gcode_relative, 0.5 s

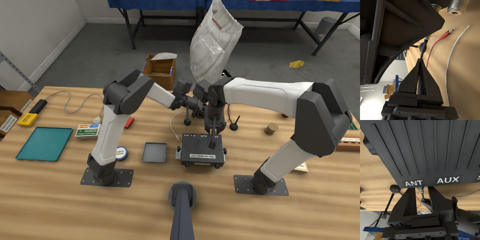R 251 -123 54, 16 -10 -98, 0 99 -10, 28. L 330 -124 54, -16 -94 -29, -3 29 -96, 4. Camera -88 4 634, 57 3 -82, 5 -100 0

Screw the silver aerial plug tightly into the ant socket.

T1 G91 G1 X-0.6 Y-1.2 Z1.3 A35.4 B2.7 C0.8 S28.2
T2 G91 G1 X0.0 Y-0.1 Z0.0 A0.0 B0.0 C0.0 S1.8
